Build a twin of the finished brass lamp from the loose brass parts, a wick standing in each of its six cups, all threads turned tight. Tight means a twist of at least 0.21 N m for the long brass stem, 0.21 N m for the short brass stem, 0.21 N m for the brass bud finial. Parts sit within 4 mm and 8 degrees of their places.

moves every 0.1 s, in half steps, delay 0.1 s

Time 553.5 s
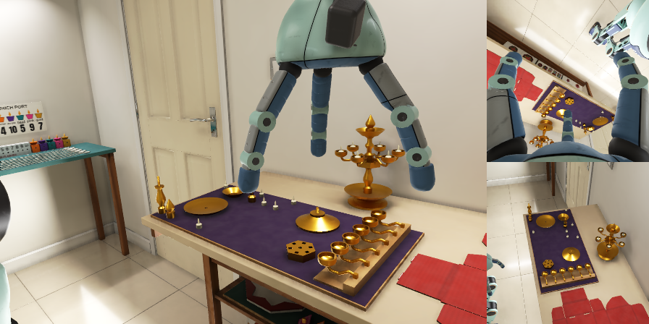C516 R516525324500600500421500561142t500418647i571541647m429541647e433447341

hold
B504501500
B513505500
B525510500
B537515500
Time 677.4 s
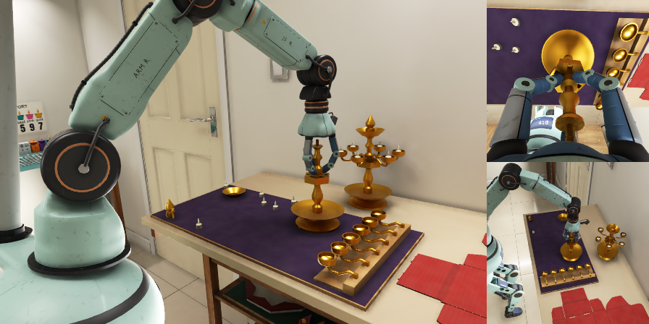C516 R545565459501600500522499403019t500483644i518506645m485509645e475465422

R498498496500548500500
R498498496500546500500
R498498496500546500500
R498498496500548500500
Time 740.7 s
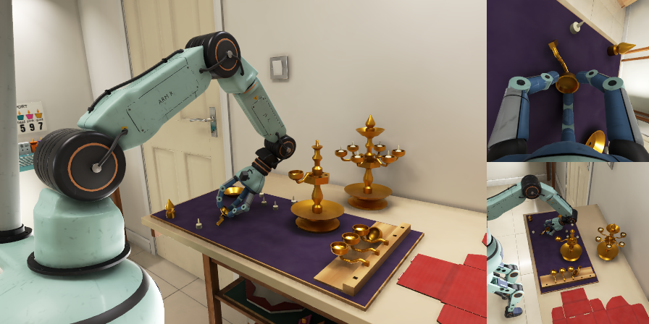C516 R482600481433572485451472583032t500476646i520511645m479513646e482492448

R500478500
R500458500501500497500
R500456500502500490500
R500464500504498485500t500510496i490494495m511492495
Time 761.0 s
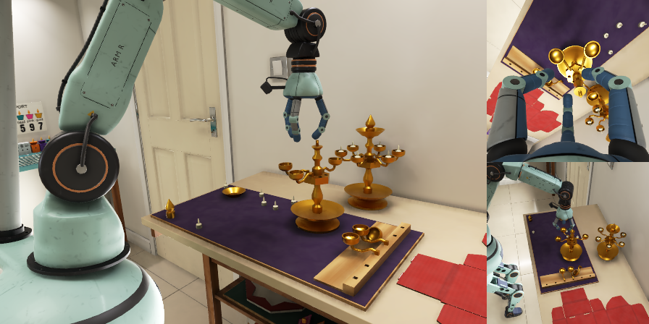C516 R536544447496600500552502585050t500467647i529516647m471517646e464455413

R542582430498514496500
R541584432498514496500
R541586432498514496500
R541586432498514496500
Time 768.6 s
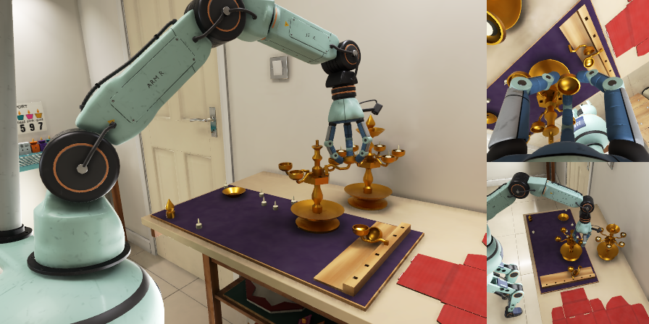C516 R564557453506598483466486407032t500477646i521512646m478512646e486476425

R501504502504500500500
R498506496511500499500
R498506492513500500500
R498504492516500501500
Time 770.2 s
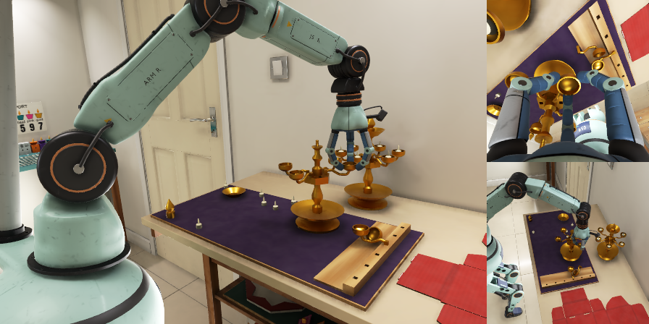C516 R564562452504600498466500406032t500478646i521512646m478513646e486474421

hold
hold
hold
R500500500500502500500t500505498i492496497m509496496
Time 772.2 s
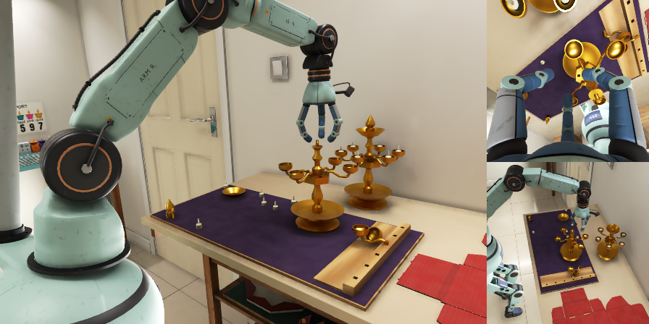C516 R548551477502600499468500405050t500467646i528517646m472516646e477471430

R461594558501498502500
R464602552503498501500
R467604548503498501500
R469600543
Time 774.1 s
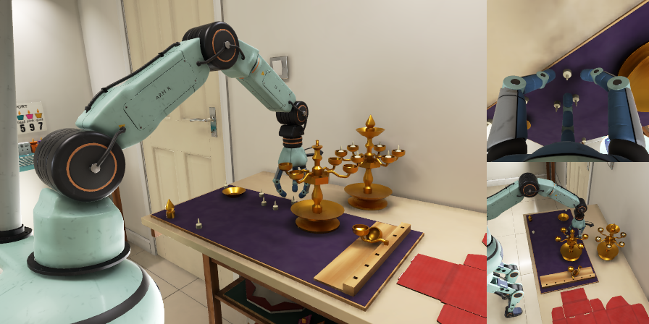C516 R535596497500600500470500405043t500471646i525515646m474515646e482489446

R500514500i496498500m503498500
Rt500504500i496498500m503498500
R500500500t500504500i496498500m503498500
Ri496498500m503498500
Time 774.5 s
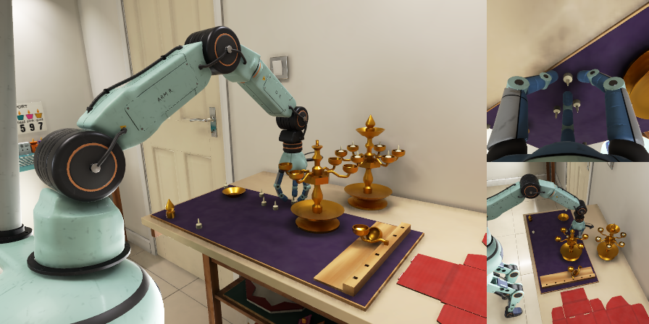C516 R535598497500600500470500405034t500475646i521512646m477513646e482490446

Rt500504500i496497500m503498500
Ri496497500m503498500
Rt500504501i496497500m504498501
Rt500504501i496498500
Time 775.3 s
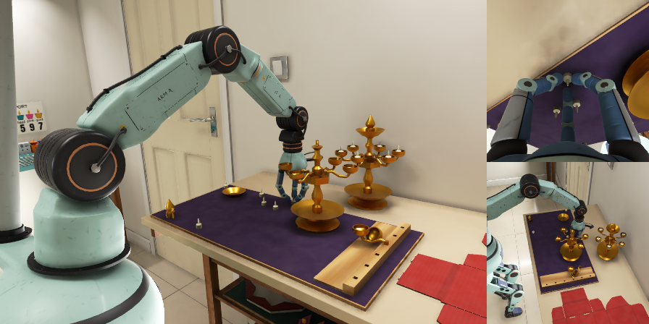C516 R535598497500600500470500404014t500485647i512507647m486508647e482490446

Rt500505500i495497500m505497500
Rt500505500i495497500m505497500
Rt500505500i495497500m505497500
Ri498499500m506497500
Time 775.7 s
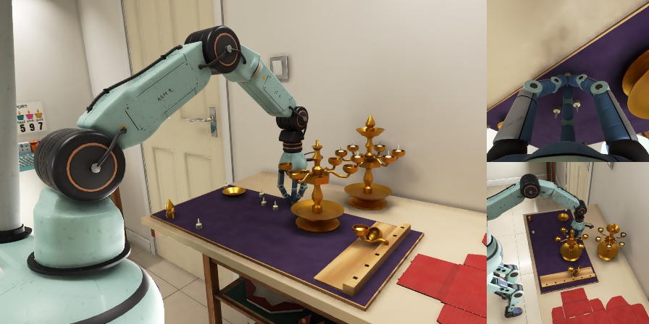C516 R535598497500600500470500405003t500490647i507504647m491505647e482490446

Rt500503498i496497497m504498497
Rt500506496i491494494m509495494
Rt500508496i489493493m510494493
Rt500508496i490494494m509494494
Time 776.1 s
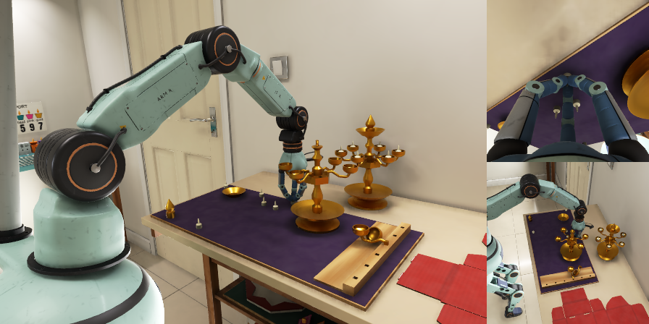C516 R535598497500600500470500405000t500491647i506503647m493504647e482490446

Ri490495494
hold
Rt500507496
R500496500
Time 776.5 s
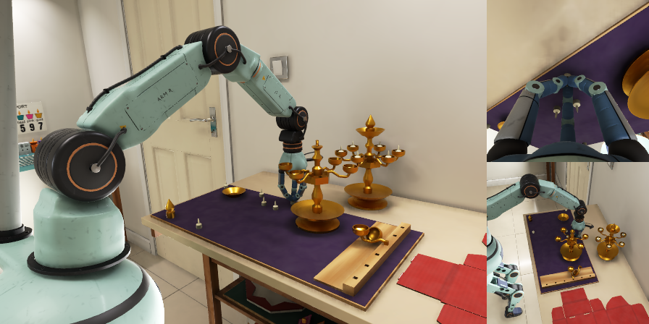C516 R535598497500600500470500404000t500492647i505503647m492504647e482490446

R499474498
R499448494
R494422477
R489406461
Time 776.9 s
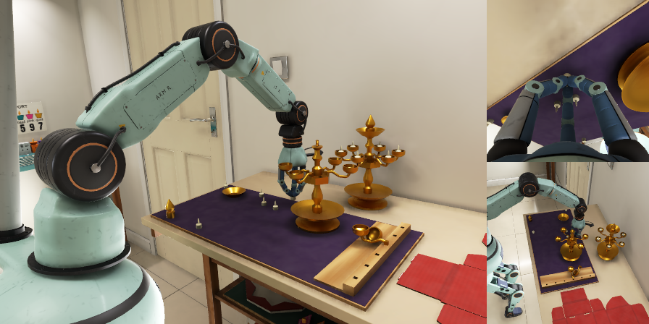C516 R534590496500600500470500404000t500492646i505503647m492504647e479483443

R485398449
R485398443t500509496i489493493m511493493
R485396443t500510495i488493492m512493492
R483398444i487492492m513492492
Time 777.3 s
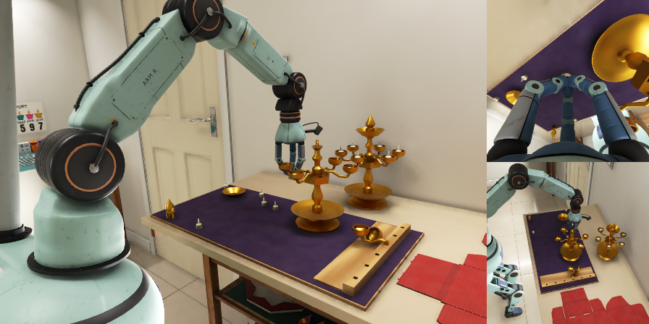C516 R531568485501600501470501405000t500492647i505503647m492504647e471467431

R482400438
R480416434
R481470436
R485528443
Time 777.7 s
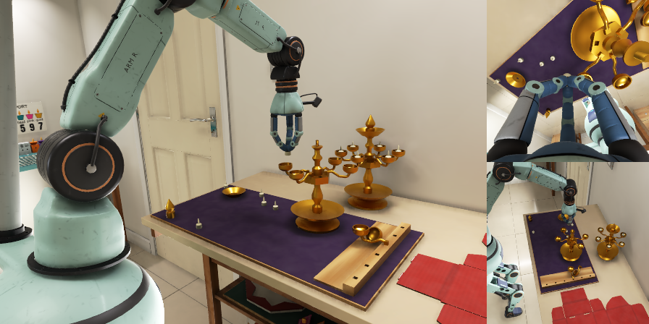C516 R527549471501600501470501405000t500492647i505503647m493504647e462457420

R491550467
R498544490
R500526500
hold
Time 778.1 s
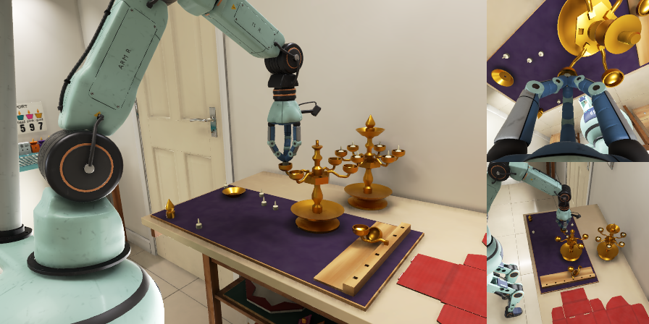C516 R525559465500600500470500404000t500492647i505503647m492504647e462457420

hold
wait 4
R501500497
R503500497
hold
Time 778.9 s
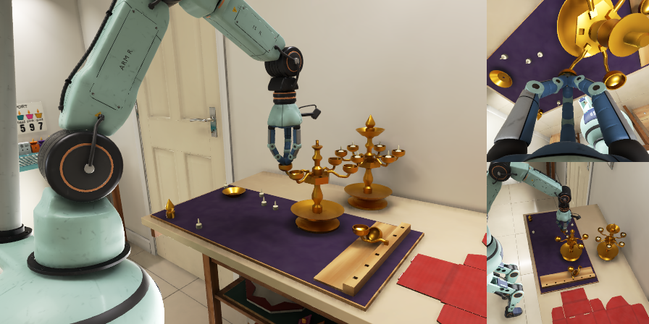C516 R525559465500600500470500404000t500492647i505503647m492504647e463457420

hold
hold
R500500500500502500500t500505497i494496496m506496496
Rt500501500i499500500m501500500
Rt500498500i502501500m498501500
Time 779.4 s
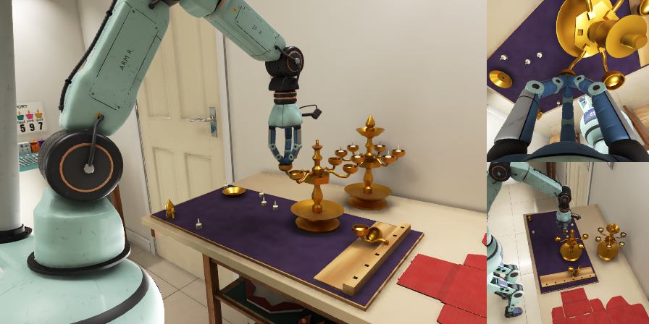C516 R525559465500600500470500405000t500491647i505503647m492504647e463457420

R500494500t500496500i503502500m497502500
R500472500t500490499i511506499m491505499
R503446497500494500500t500478499i521512499m481511499
R515426484500464500500t500480500i520511500
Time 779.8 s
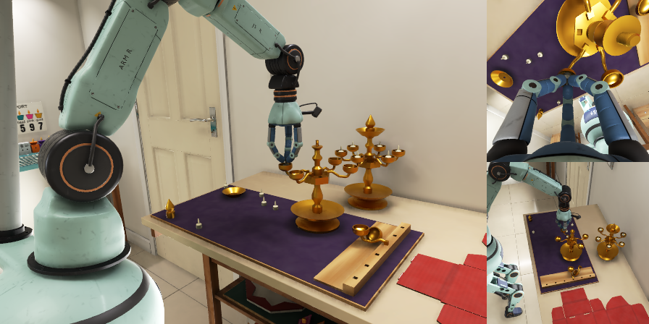C516 R525555464500600500470500405014t500484646i512507646m486508646e461456419

R529418473500432500500m488507500
R543424460500412500500t500496500
R552442451500402500500i502501500
R559488446500398500500
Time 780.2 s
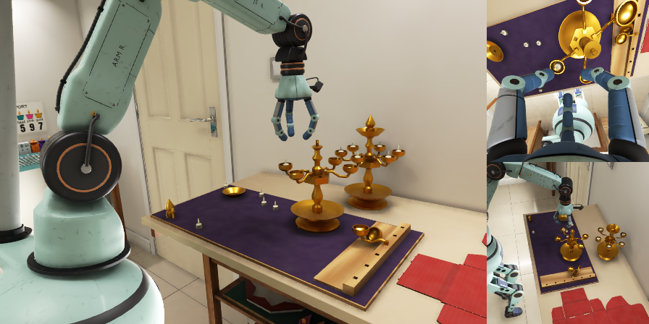C516 R533538457500600501522501403049t500467646i529516647m472516646e461454414

R563528440499396498500
R563548440499396498500
R559552442499398498500
R559556442499396498500
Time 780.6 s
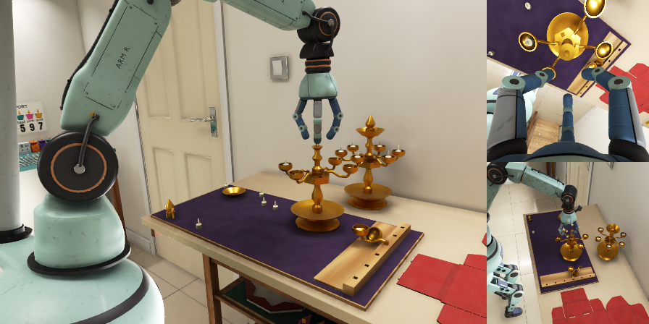C516 R546544445500600501585500447050t500467646i529516647m471516646e470458413

R558556444499398498500
R557558443499396498500
R553564447499398498500
R541576459499408498500
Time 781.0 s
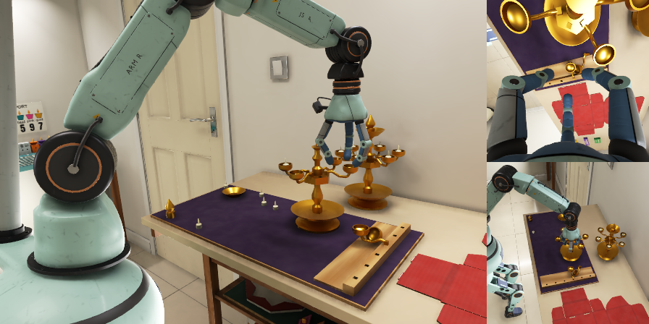C516 R559556432500600501597500523050t500467646i529516647m471516646e482466411

R527590472499424498500
R514600487499456498500
R503602497
R498584501
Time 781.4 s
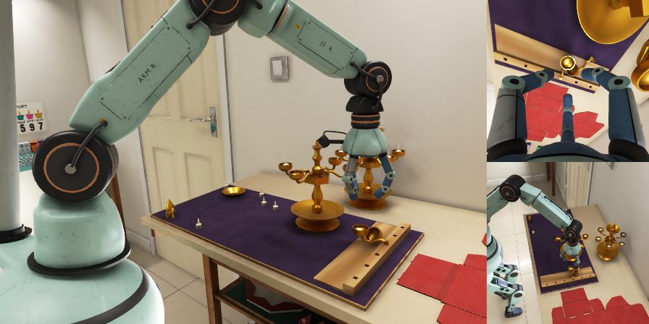C516 R564577427500600500577500564050t500467646i529516647m471516646e491474412

R498554501
R498526501
R500508500500500500500
hold
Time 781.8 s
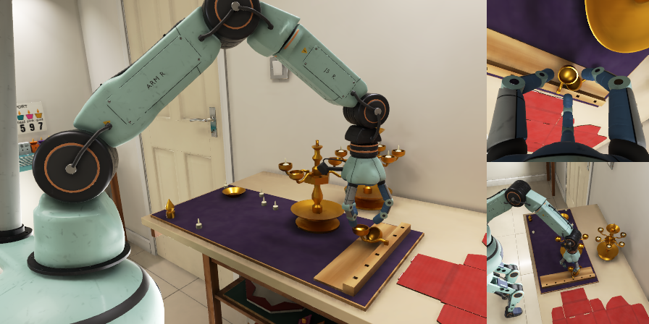C516 R564587427500600500577500563050t500467646i529516647m471516646e493477413

hold
hold
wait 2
R497514499
R497530499
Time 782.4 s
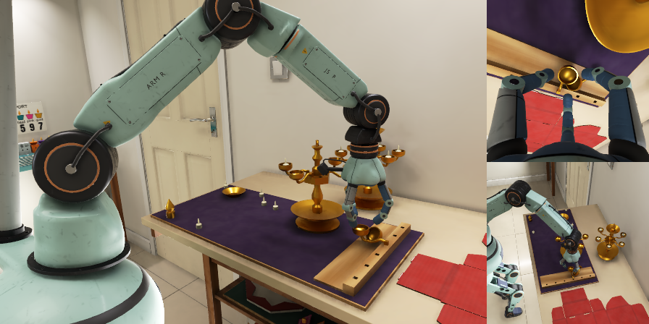C516 R564588427500600500577500563050t500467646i529516647m471516646e494478413

R500532500
R500526500
R500514500
hold
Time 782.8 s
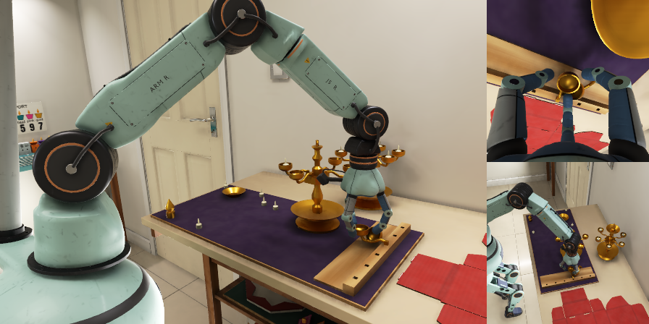C516 R564594427500600500577500563050t500467646i529516647m471516646e496480413

hold
Rt500505500i495497500m505497500
Rt500511500i489494500m510494500
Rt500511500m510494500
Rt500502499i496498498m503498499
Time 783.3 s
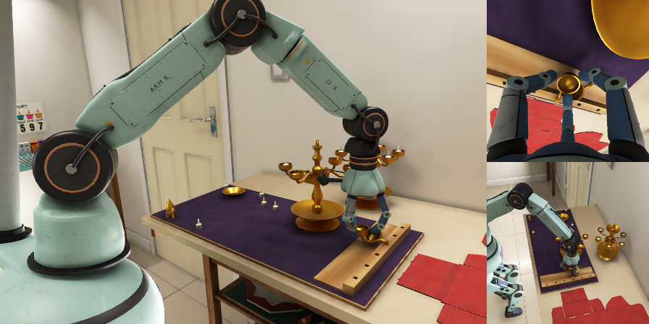C516 R564594427500600500577500564034t500475647i522513647m478512647e496480413

Rt500504498i492496496m507496497
Rt500509495i486492492m513493493
Rt500510496i487493494
Rt500507497i490495496m510495496
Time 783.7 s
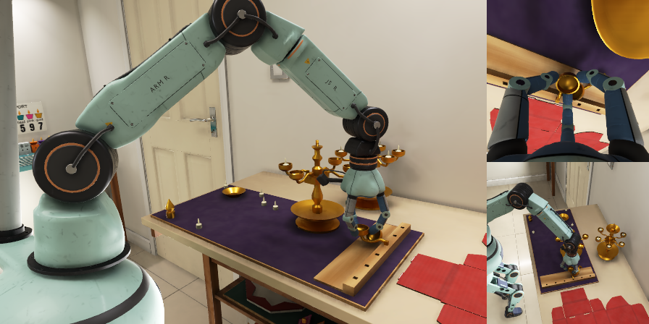C516 R564594427500600500577500563032t500476645i521512646m479512646e496480413

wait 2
R500494500
R500486500
R498476501
R500468500
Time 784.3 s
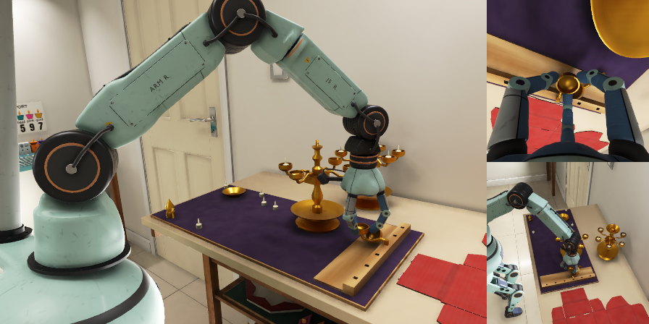C516 R564592427500600500577500563032t500476645i521512646m479512646e494479413

R500452500t500507498i490494496m511495495
R500436500t500509497i488493495m513494494
R501412502t500510496i487492494m514492493
R499396507t500511496i485492493m514492493
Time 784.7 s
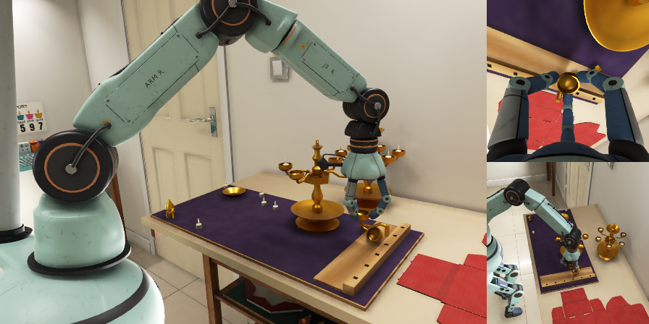C516 R564580427500600500577500563032t500476646i521511646m479512646e490473412

R489388525501510497500
R481394544505522496500
R470402563507528497500
R463414577509530496500
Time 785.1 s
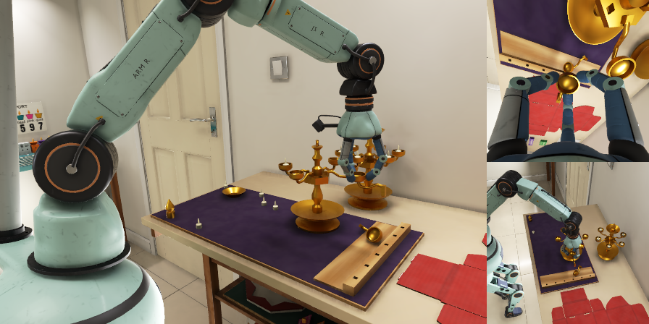C516 R561556434503600502584496554032t500476646i521511646m479512645e479464412

R463420581509530496500
R461422582510528498500
R458426586510528498500
R456430591510530498500
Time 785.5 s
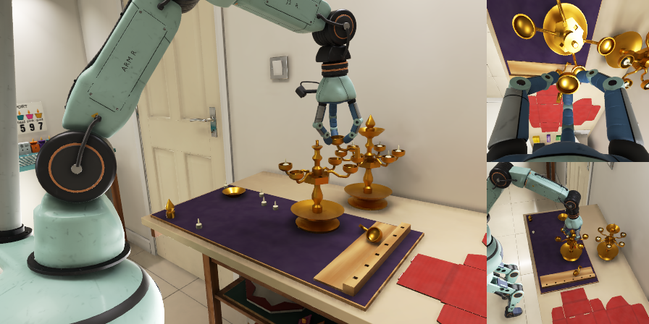C516 R552538452507599508594490534032t500476646i521511646m479512645e468458415

R454444596511528499500
R454462596511528499500
R463520577511524499500
R475576551508518498500
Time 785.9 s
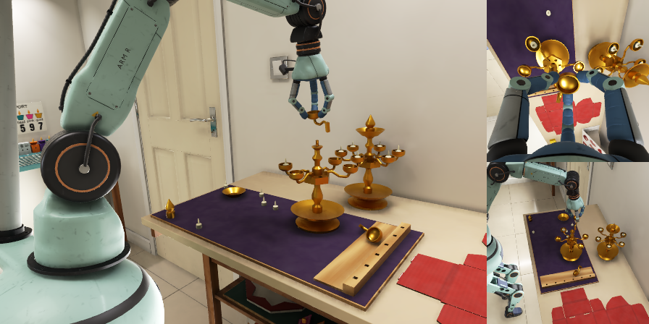C516 R542529473512598513598487512032t500476646i521511646m479512645e463457418

R489602523504510500500
R496602506
R499580498
R499554498
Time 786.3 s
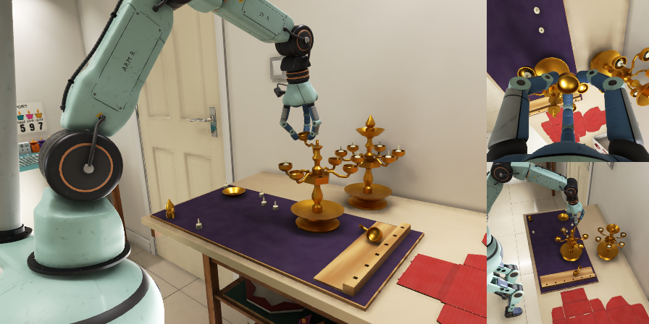C516 R540550478512598515599487505032t500476646i521511646m479512645e466460422

R499526498
hold
R499502498
Ri485493494m513491494
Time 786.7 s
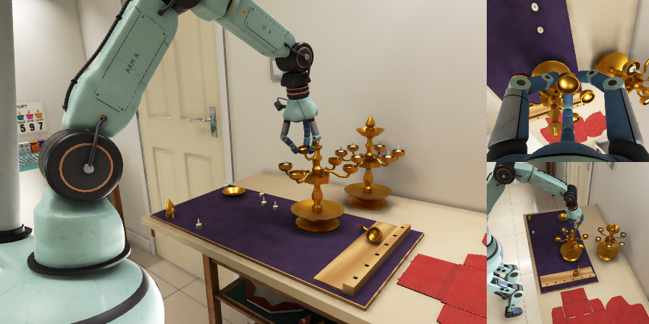C516 R540555478512598516599487505032t500476646i521511646m479512645e467460423

R500500500
hold
hold
R500502500500502500500
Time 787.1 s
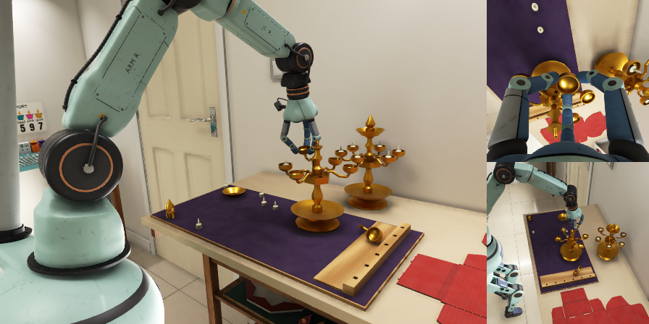C516 R540555478512598516599487505032t500476646i520512646m478511646e467460423

R498506501498506501500i487492494m515492493
R496508502499508503500
R496508502
R497508499
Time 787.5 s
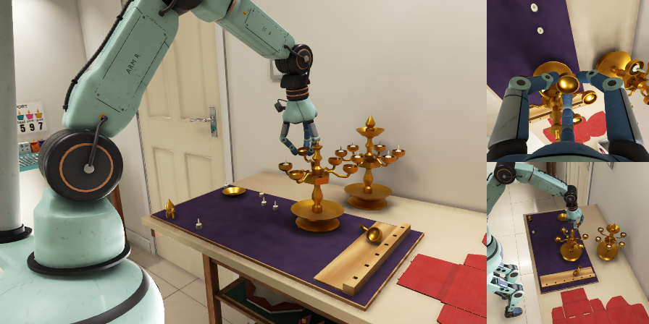C516 R539556478512598515599488501032t500476646i520512646m479511646e467461423

R495504498
R495504498498500501500
R500504500495500504500
R505506502493500510500
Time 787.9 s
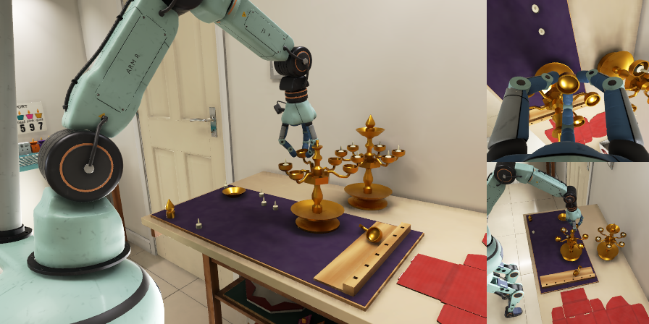C516 R538558478511598514599489501032t500476646i521511646m480512645e468461424

R508508503491500513500
R508508503491500513500
R505504502495500509500
R503500501497500503500
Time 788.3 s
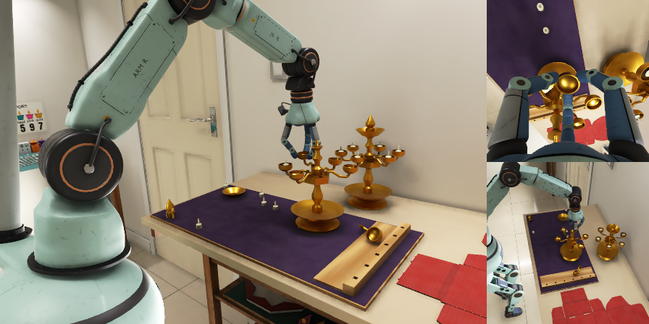C516 R540559478502600508600497502032t500476646i521511646m480512645e473466427

R500500500
Rt500511495m513491493
hold
hold
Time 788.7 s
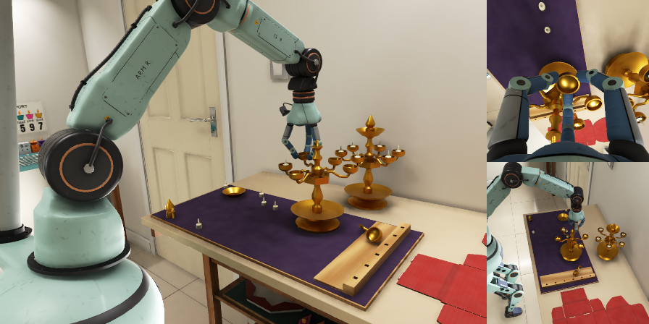C516 R540559478502600507600498502032t500476646i521511646m480512645e473467427

R500500500499500503500
R503504501499502507500
R503508503499502507500
R503508501
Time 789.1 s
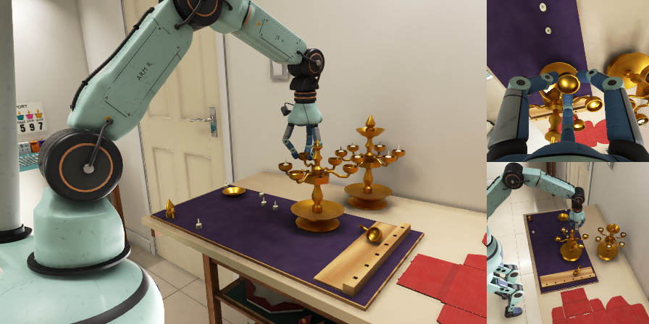C516 R541560478498600506600502501032t500476646i521511646m480512645e475468428

R501508502498500501500
R498508501
R498506501
hold
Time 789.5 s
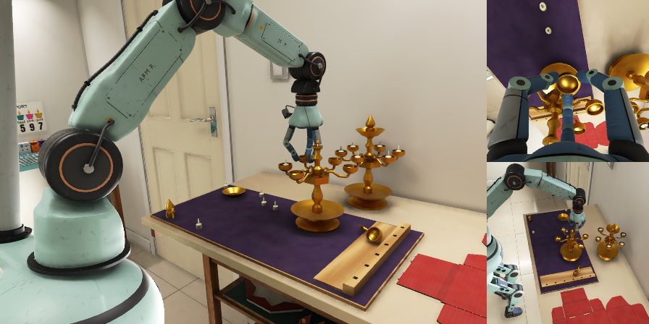C516 R541562479498600505600502501032t500476646i521511646m480512645e476469429

R500502500i485494493m512491494
hold
hold
Rt500506498i492496497m507495497
R500500500500502500500t500501500i499499500m501499500
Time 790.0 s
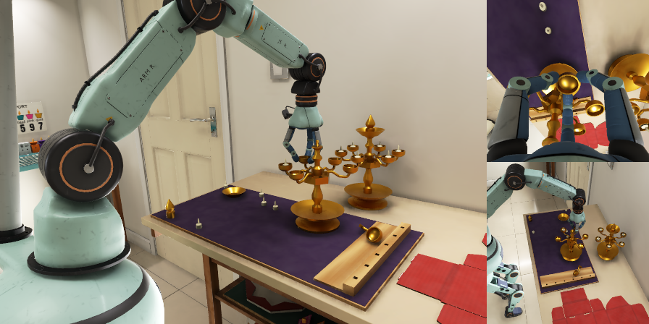C516 R541562479498600505600502501032t500476646i521512646m479512645e476469429

Rt500498500i502501500m499501500
R500498500t500496500i503502500m497502500
Rt500493500i506504500m494503500
R500494500t500493501i506504500
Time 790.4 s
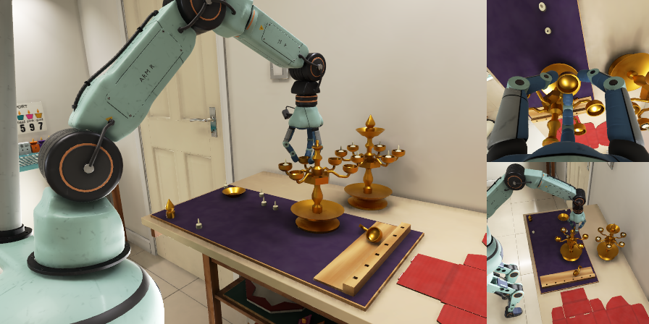C516 R541562479498600505600502500038t500473646i524513646m477513646e476469429

R500484500i504503500m496502501
R500476500500498500500t500498500
R500482500m498501501
Rm499501500
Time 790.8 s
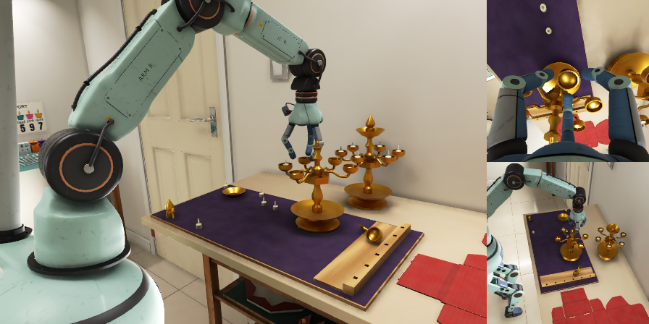C516 R540558479498600505600502501049t500467647i529516647m472516646e475468428

hold
hold
R500474500t500504500i496498500m504498500
R503446497
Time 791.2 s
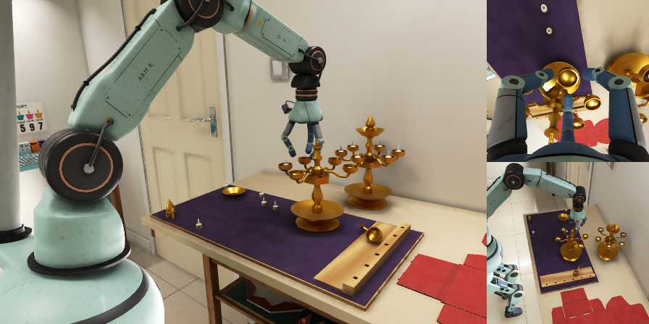C516 R541556479498600505600502501049t500468646i528516647m472516646e475468428

R513426481500494500500t500504500i496498500m504498500
R527418463498486501500t500504500i496498500m504497500
R544422442497482499500t500504500i496498500m504497500
R554442426499480498500t500504500i496498500m503498500
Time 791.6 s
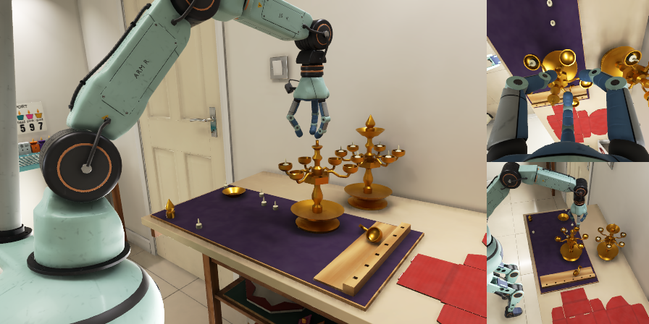C516 R546539471498600504599502510037t500473646i523513647m477513647e474465423

R560472415499478498500t500506498i491495497m509495497
R561504412497478499500t500501500i499499500m501500500
R560536419497480499500t500506498i492495497m508495497
R558558420497480497500t500499501i503502501m497502501
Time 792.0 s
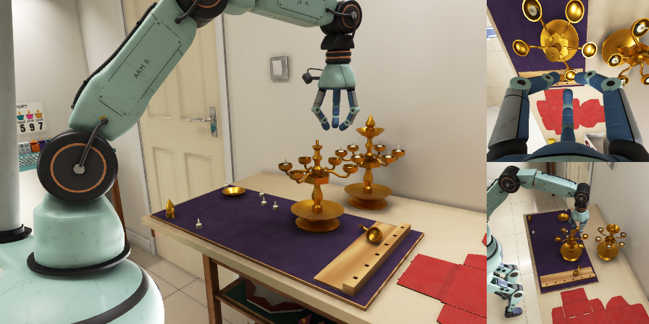C516 R559539452498600503597501526026t500478645i518510645m482510645e481467417

R554566422497478497500i503502501
R552570423498478496500m495503502
R545582435499480498500
R533592452497480499500
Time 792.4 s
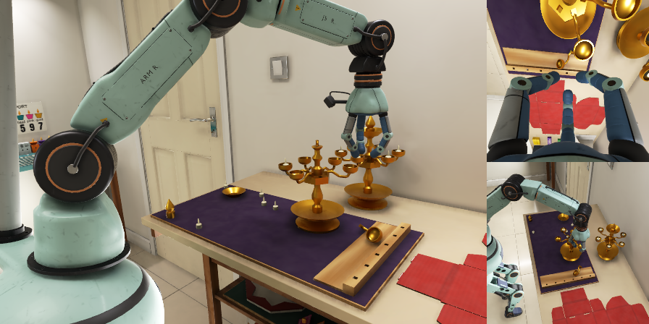C516 R570555436499600502591500541031t500477646i520512646m480512646e490474413

R523604469497478497500
R513610481498478496500
R508606488499482498500
R505596491499486498500
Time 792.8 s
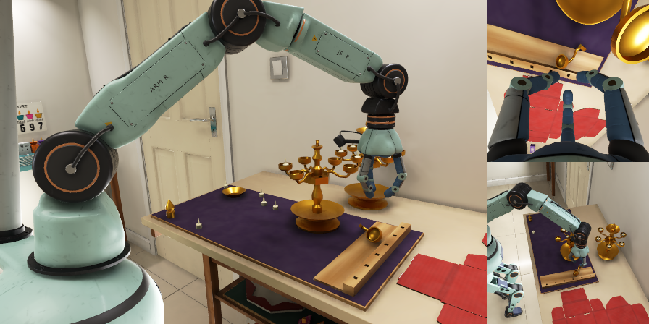C516 R574578431499600500583500555031t500477646i521512646m479512647e497482413

R502572495499492498500
R501548497
R500524500
R500508500
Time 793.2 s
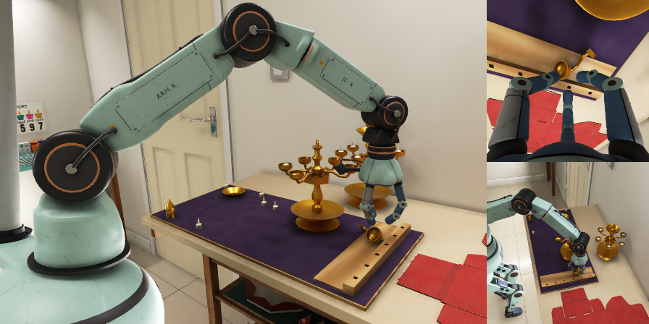C516 R575590430500600500581500558031t500477646i521512646m479512647e500487414

hold
hold
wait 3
R500508500
R502516499499500498500
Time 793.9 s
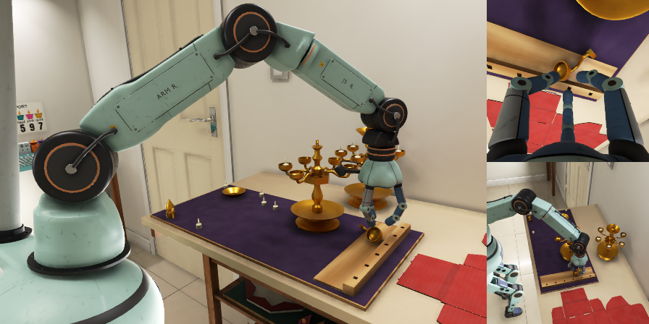C516 R575591430500600500581500558031t500477646i521512646m479512647e501487414

R502520499
R500520500
R500518500
R500514500
